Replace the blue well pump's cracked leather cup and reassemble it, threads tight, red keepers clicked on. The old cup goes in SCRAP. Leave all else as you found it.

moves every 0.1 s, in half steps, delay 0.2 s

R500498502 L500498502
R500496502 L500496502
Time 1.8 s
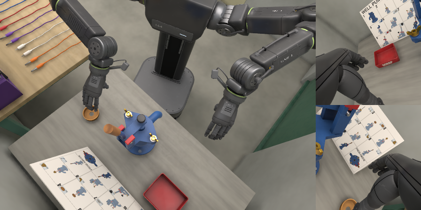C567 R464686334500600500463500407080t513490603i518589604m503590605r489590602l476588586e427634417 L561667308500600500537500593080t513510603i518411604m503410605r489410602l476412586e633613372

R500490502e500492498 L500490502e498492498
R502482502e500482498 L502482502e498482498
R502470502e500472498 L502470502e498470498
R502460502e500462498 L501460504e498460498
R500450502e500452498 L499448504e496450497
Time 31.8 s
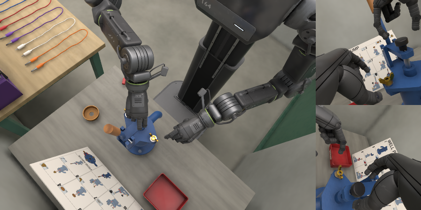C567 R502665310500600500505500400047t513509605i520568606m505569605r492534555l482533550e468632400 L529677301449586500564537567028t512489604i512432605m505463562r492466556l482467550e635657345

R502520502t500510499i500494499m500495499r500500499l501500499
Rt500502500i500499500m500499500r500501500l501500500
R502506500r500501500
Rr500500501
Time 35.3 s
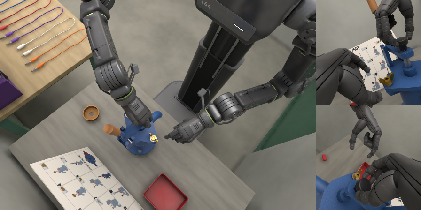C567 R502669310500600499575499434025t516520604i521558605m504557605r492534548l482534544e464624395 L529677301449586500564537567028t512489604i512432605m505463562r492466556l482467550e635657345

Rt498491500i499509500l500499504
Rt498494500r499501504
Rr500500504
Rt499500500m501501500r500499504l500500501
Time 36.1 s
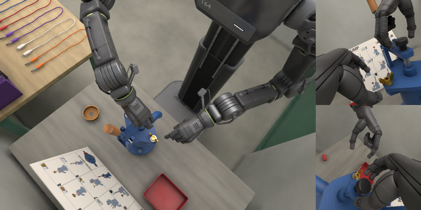C567 R502670310500600499575499434044t513511605i520567605m505567606r492533555l482533548e465624395 L529677301449586500564537567028t512489604i512432605m505463562r492466556l482467550e635657345

R513498474502504500500l500500501
R505498474500506500500l500500501
R507498473500506500500t499505500
R513498476498506500500t499507500
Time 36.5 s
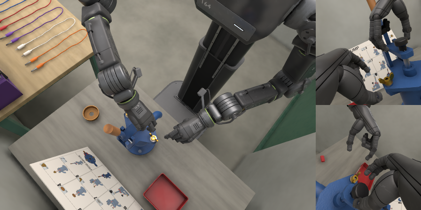C567 R504670306500600500574500433048t513506605i520568605m505567606r492534556l482533549e466624391 L528677301449586500564537567028t512489604i512432605m505463562r492466556l482467550e635657345

R522498480498506500500t500509500
R526498491500508500500t502511500
R531498500500508500500t504511500
R528498511500508500500t507511500
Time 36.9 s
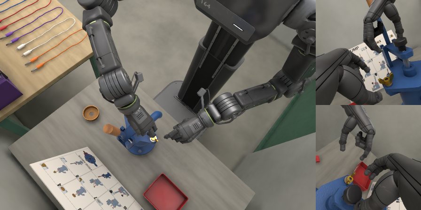C567 R505669302500600500572500430049t508506604i520568605m505567606r492534556l482533550e468625388 L528677301449586500564537567028t512489604i512432605m505463562r492466556l482467550e635657345

R523498520500508500500t509507500
R513500529500508500500t510502501
R502500531500508500500t509497501
R489502526500508500500t506493501
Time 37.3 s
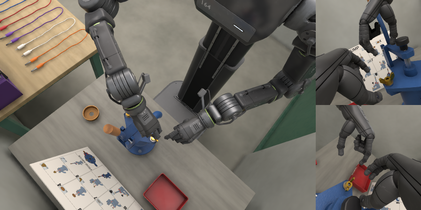C567 R510669303500600500569500427034t510520603i520568605m505567606r492534556l482533550e468626389 L529677300449586501564537567028t512489604i512432605m505463562r492466556l482467550e635657345

R482502521500508500500t504490501
R473502511500508500500t500488501
R471502505500508500500t497487501
R472500495500506500500t493489500
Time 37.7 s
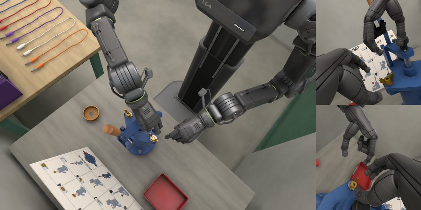C567 R509669307500600500565500424035t521519604i520568605m505567606r492534556l482533550e466626393 L529677301449586500564537567028t512489604i512432605m505463562r492466556l482467550e635657344

R476500485500506500500t491490500
R484500477500506500500t490496500
R495500473500506500500t489501500
R507498475498506500500t491505500
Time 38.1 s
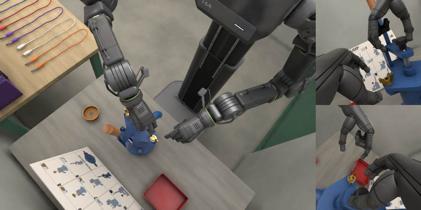C567 R504669306500600500562500422051t519503604i520568605m505567606r492534556l482533550e466625393 L529677301449586500564537567028t512489604i512432605m505463562r492466556l482467550e635657344

R518498481498508502500t493508500
R523498488498508502500t497510500
R527498497500508500500t501511500
R527498507500506500500t505511500
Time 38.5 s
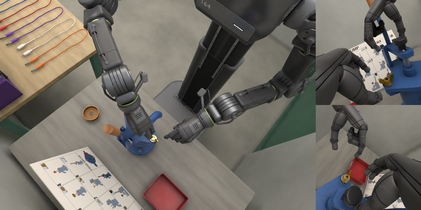C567 R505669302500600500559500419051t506503604i520568605m505567606r492534556l482533550e467626390 L528677301449586500564537567028t512489604i512432605m505463562r492466556l482467550e635657345

R524498515500506500500t508509500
R518498524500508500500t511506501
R511498530500508500500t513501501
R498500530500508500500t512495502
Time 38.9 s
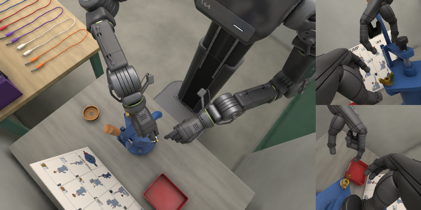C567 R508669302500600500556500417037t504517603i520568605m505567606r492534556l482533550e468627390 L528677300449586501564537567028t512489604i512432605m505463562r492466556l482467550e635657345

R487502528500508500500t510490502
R476502520500508500500t505488502
R470502509500508498500t500486501
R470502498500508500500t496489501
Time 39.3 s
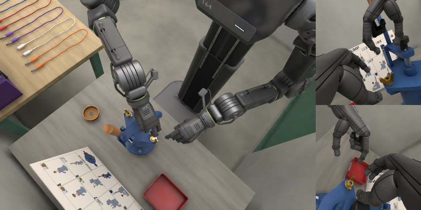C567 R508669306499600500553500415034t519520604i520568605m505567606r492534556l482533550e467627394 L529677301449586500564538567028t512489604i512432605m505463562r492466556l482467550e635657345

R474500489500508500500t494491500
R481500482500508500500t492495500
R490500476500506500500t491500500
R501500474500506500500t489505500
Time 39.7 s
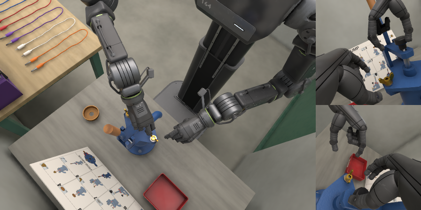C567 R504669306500600500549500413050t522504604i520568605m505567606r492534556l482533550e466627394 L529677301449586500564537567028t512489604i512432605m505463562r492466556l482467550e635657344

R511498476500506500500t490509500
R522498482498506500500t494512500
R526498491498508502500t499513500
R525498498t504512500
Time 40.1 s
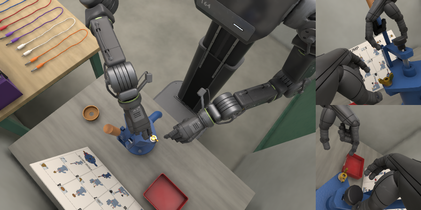C567 R503669302500600501546500411052t507502604i520568605m505567606r492534556l482533550e468627391 L528677301449586500564537567028t512489604i512432605m505463562r492466556l482467550e635657345

R518498501t507510501
R511498504500502500500t510507501
Rt511502501
Rt511499501
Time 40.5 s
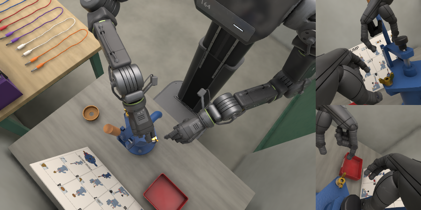C567 R506669300499600500543500410039t505516603i520568605m505567606r492534556l482533550e468628390 L528677301449586500564537567028t512489604i512432605m505463562r492466556l482467550e635657345

Rt509496501
Rt507493501
R504502509500502500500t505492501
R510502514500504500500t503491501
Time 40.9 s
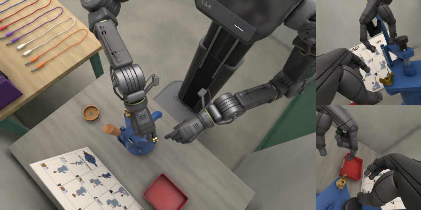C567 R506669300500600500543500410035t514519604i520568605m505567606r492534556l482533550e468628390 L529677300449586501564537567028t512489604i512432605m505463562r492466556l482467550e635657345

R510502522500506500500t501489500e495500513
R507502528500506500500t500488500
R498500530500508500500t498488500
R487500528500508500500t496487500
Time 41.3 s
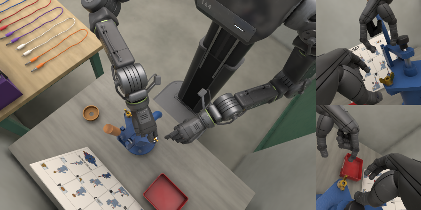C567 R508669302500600500541500409037t518517604i520568605m505567606r492534556l482533550e468628392 L529677300449586501564537567028t512489604i512432605m505463562r492466556l482467550e635657345

R478500522500508500500t494489500
R471500513500506500500t493492500
R471500503500506500500t492496500
R473500493500506500500t491500500
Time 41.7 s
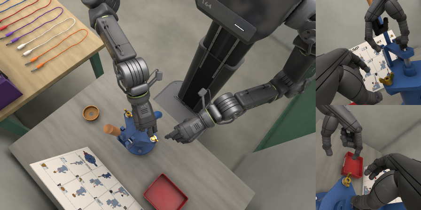C567 R506669306500600500537500407049t519506604i520568605m505567606r492534556l482533550e467628395 L529677301449586500564537567028t512489604i512432605m505463562r492466556l482467550e635657344

R483500485500506500500t493504500
R490498478500506500500t495506500
R500498476500508500500t498508500
R508498477500508500500t501509500
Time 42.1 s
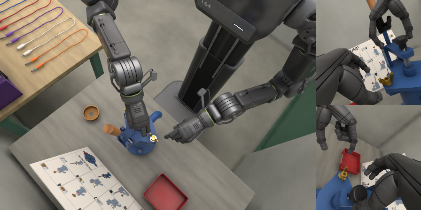C567 R502669304500600500534500406053t509502604i520568605m505567606r492534556l482533550e467627395 L528677301449586500564537567028t512489604i512432605m505463562r492466556l482467550e635657345

R517498483500508500500t503510500
R524498490500506500500t505510500
R527498499500508500500t507509500
R529498507t510506500
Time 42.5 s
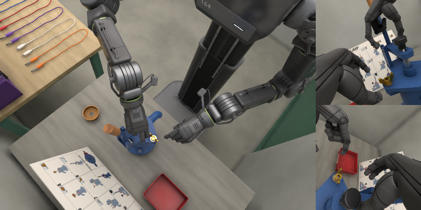C567 R503669301500600500530500405046t505508604i520568605m505567606r492534556l482533550e468628392 L528677301449586500564537567028t512489604i512432605m505463562r492466556l482467550e635657345

R525498517500508500500t511502501
R518500526500508500500t512497501
R504502531500508500500t509493501
R492502531500508500500t506490501
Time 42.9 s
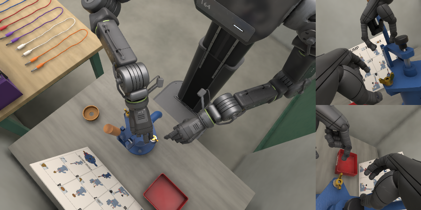C567 R506668301500600500526500404033t511521603i520568605m505567606r492534556l482533550e469629392 L529677300449586501564537567028t512489604i512432605m505463562r492466556l482467550e635657345

R481502525500508500500t501488501
R474500518500508500500t498489501
R475500505500508500500t495491501
R474500497t493493501
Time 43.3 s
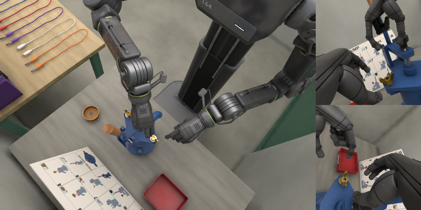C567 R505669305500600500522500402040t521514604i520568605m505567606r492534556l482533550e468630396 L529677301449586500564537567028t512489604i512432605m505463562r492466556l482467550e635657344

R476500487500506500500t491497500
R483500481500506500500t491503500
R494500477498508502500t493506500
R504498476498508502500t496508500
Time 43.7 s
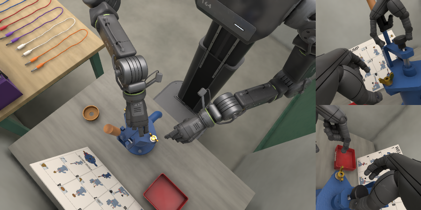C567 R501669305500600500518500402052t515502604i520568605m505567606r492534556l482533550e468629396 L529677301449586500564537567028t512489604i512432605m505463562r492466556l482467550e635657344

R516498481498508502500t500509500
R523498486500506500500t503508500
R527500495500506500500t506507501
R528500505500508500500t507504501
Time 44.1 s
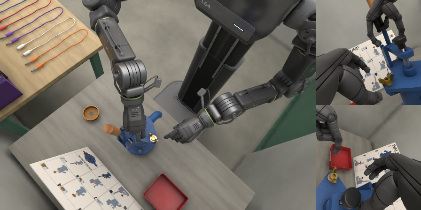C567 R501668301500600500514500401046t506509604i520568605m505567606r492534556l482533550e469630392 L528677301449586500564537567028t512489604i512432605m505463562r492466556l482467550e635657345

R524500515500508500500t509501501
R520500524500508500500t510497501
R509502528500508500500t508493501
R498502530500508500500t505490501
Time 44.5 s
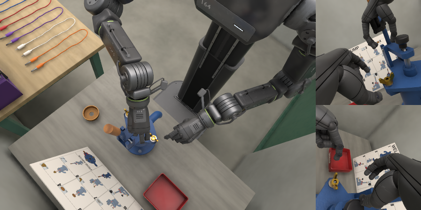C567 R505668300500600500510500401034t511520604i520568605m505567606r492534556l482533550e471631392 L529677300449586501564537567028t512489604i512432605m505463562r492466556l482467550e635657345

R487502526500508500500t500489500
R478500520500506500500t497491500
R479500525t495494500
R486500534500502500500t494498500
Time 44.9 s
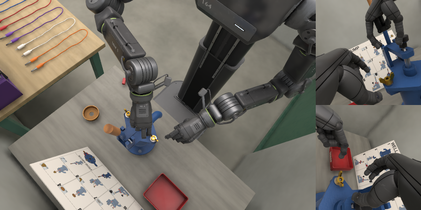C567 R505668305500600500506500400044t520511605i520568605m505567606r492534556l482533550e470632395 L529677301449586500564537567028t512489604i512432605m505463562r492466556l482467550e635657344

R496500532t494501500
Rt497503500
R502498511t499504500
hold
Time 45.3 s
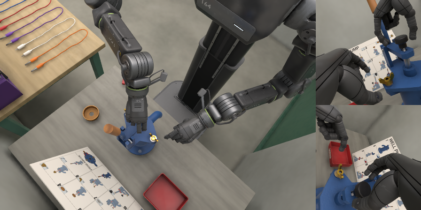C567 R502669309500600500504500400047t513507605i520568605m505567606r492534556l482533550e468632400 L528677301449586501564537567028t512489604i512432605m505463562r492466556l482467550e635657345

hold
hold
R502500502
R499500504t500503500i500497500m500497500
Rt500505500i500495500m500494500
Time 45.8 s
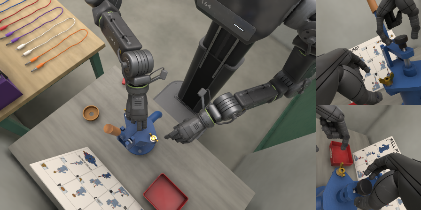C567 R502669310500600500504500400044t513511605i520568605m505567606r492534556l482533550e468632400 L529677301449586500564537567028t512489604i512432605m505463562r492466556l482467550e635657345

R500500502i500495500
Rt500504500i500495500m500494500
Rt500504500i500495500m500494500
Rt500504500i500495500m500494500
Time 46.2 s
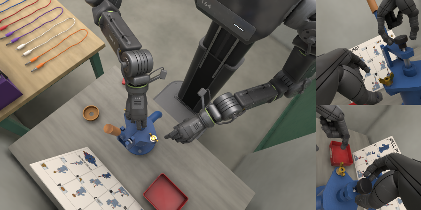C567 R502669310500600500504500400034t513515605i520562605m505561606r492534556l482533550e468632401 L529677301449586500564537567028t512489604i512432605m505463562r492466556l482467550e635657345

Rt500504500i500495500m500494500
Rt500505500i500495500m500494500
Rt499500500i500495500m500499499
Rt500502500i500499500m500497499
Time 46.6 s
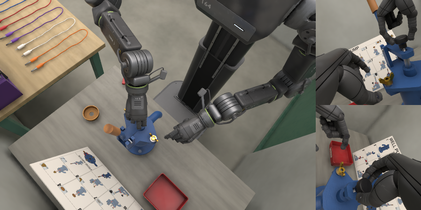C567 R502669310500600500504500400025t513519605i520557605m505556606r492534556l482533550e468632401 L529677301449586500564537567028t512489604i512432605m505463562r492466556l482467550e635657345

Rt500511497i499496498m500494497r500500499l500500499
Rt502520494i499492497m499490496r500500497l500500498
Rt502518495l501500498
Ri499492498l501501498
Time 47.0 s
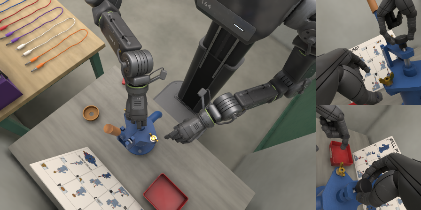C567 R502669310500600500504500400022t513520604i520556605m505555605r492534555l482533549e468632401 L529677301449586500564537567028t512489604i512432605m505463562r492466556l482467550e635657345

Rt501516496m500490497r500500498l501501498
Rr500500498
Rr500500498l500500498
hold
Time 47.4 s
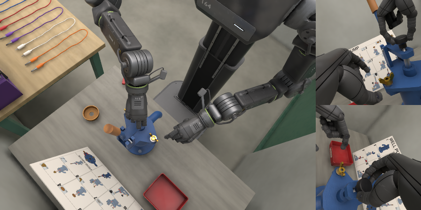C567 R502669310500600500504500400022t513520604i520555605m505555606r492534552l483533546e468632401 L529677301449586500564537567028t512489604i512432605m505463562r492466556l482467550e635657345

Rr500500498l500500498
hold
R502496502
Rr500501498l500501499
R502494502
R502494502500480500500e488482500
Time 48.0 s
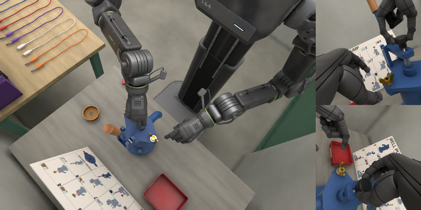C567 R502669310500600500504500400022t513520604i520555605m505555606r492534549l482534544e468632401 L529677301449586500564537567028t512489604i512432605m505463562r492466556l482467550e635657345

R504496503500442500500
R502498502500408500500r499501499l500501499
R500498502500388500500t501519494i498491497m500489495
R498496500498402498500t502521493i498489497m500488495
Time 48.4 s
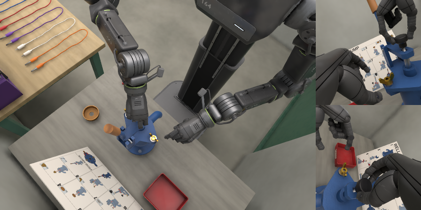C567 R502668310499600501529501404022t513520604i520555605m505555606r492535548l482535543e465628400 L529677301449586500564537567028t512489604i512432605m505463562r492466556l482467550e635657345

R500492500498434498500t502524492i498488496m500487494
hold
R502492502
R502494502
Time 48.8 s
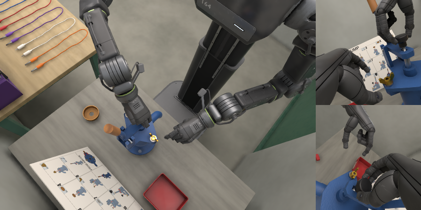C567 R502668310500600500567500426021t513520604i520555605m506555606r491536547l482535543e463622396 L529677301449586500564537567028t512489604i512432605m505463562r492466556l482467550e635657345

hold
hold
hold
R502494502
R502488502
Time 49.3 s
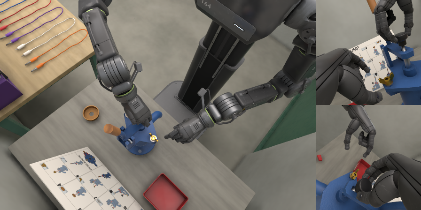C567 R502667310500600500568500426021t513520604i520555605m506555605r491536547l482535543e463622396 L529677301449586500564537567028t512489604i512432605m505463562r492466556l482467550e635657345

R501480508500502500500
R497476516500506500500
R489480539500518500500
R482490564500528500500
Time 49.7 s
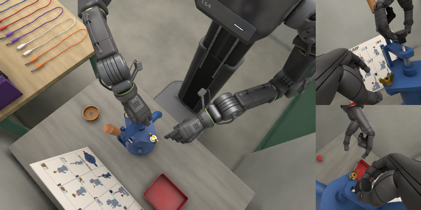C567 R502665311500600500567500426021t513520604i520555605m506555605r491536547l482535543e462621397 L529677301449586500564537567028t512489604i512432605m505463562r492466556l482467550e635657345

R475500589500538500500
R471508602500542500500 L500498502
R468514608500546500500 L496494499506500503500
R468520608500546500500 L493490495511500506500
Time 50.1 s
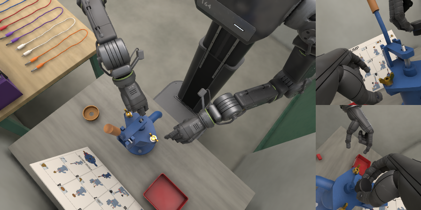C567 R498664322500600500552500415021t513520604i520555605m506555605r491536547l482535543e460620411 L529677301449586501564537567028t512489604i512432605m505463562r492466556l482467550e635657345

R465534603500544500500 L484480487521502510500
R464550597500540500500 L477474482530502514500
R461570588500538500500 L470468476538502517500
R458586584502534500500 L468464474543502520500
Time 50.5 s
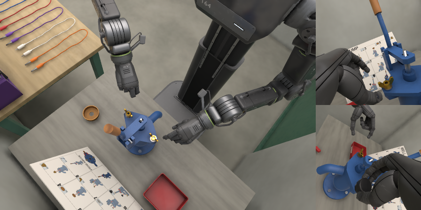C567 R492669339500600499529499404021t513520604i520555605m506555605r491536547l482535543e461618432 L526674299445583509563534570028t512489604i512432605m505463562r492466556l482467550e633658340

R455596581502534500500 L466462473545504520500
R455602581502532500500 L466462473545504520500
R455604579500532500500 L464462473545504520500
R455604579500532500500 L464462473545502520500
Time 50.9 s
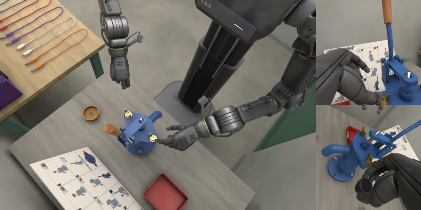C567 R484684353500600500509500400021t513520604i520555605m506555605r491536547l482535543e465617444 L520669296437572529561523576028t512489604i512432605m505463562r492466556l482467550e630658329

R455604579500532500500 L464462473545502520500
R457604580500532502500 L466462475545502520500
R455604579500532502500 L466462475545502522500
R457604580500532502500 L466464475545502522500
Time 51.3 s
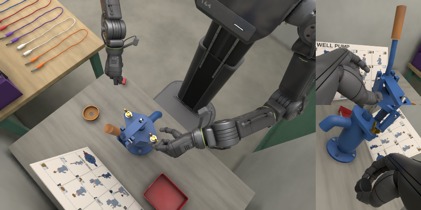C567 R476701365500600500491500400021t513520604i520555605m506554605r491536547l482535543e470618452 L513662292430554547560510579028t512489604i512432605m505463562r492466556l482467550e625657321

R455604579502532500500 L464464475545502522500
R455602577502532500500 L464464475543502520500
R458598572502530502500 L464464475543502520500
R464592563500526502500 L464464477545504520500
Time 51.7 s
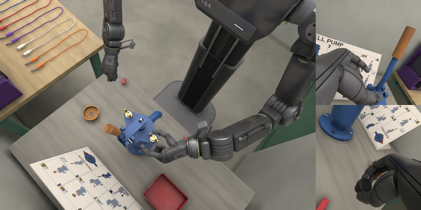C567 R469718378501600500474500404021t513520604i520555605m506554605r491536547l482535543e476624456 L507656288426532559561497579028t512489604i512432605m505463562r492466556l482467550e618657317

R475578548500520502500 L464464477545504520500
R484566534500514500500 L464464477545502520500
R492552519 L466466477543502520500
R499542508 L467470480541502520500
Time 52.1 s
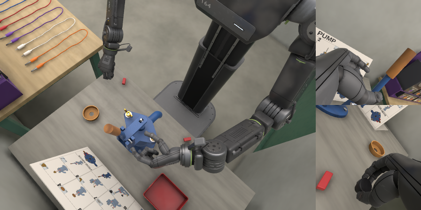C567 R463732387500600500462500408021t513520604i520555605m506554605r491536547l482535543e484633456 L501649284425508565564484575028t512489604i512432605m505463562r492466556l482467550e610657314

R500530500500502502500 L474474485534502516500
R500520500t501518495i499492498m499491497 L482480489524500513500
Rt500506499i500497499m500497499 L491488494513500506500
Rt500499500i500501500m500501500
